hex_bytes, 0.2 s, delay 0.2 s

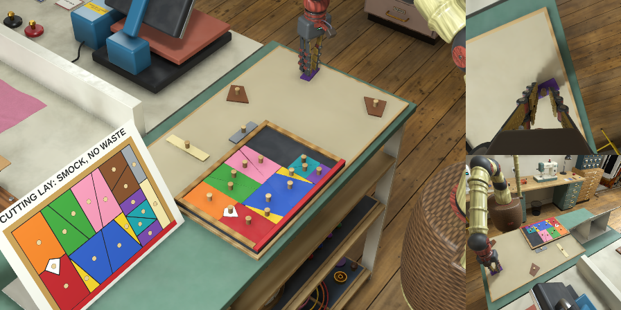R 232 1310 1758, -1 100 0, 83 1 55, 25. Base. Camera 1354, 0 69 72, 100 1 0

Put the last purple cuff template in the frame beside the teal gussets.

800800800800800800FFA800800800
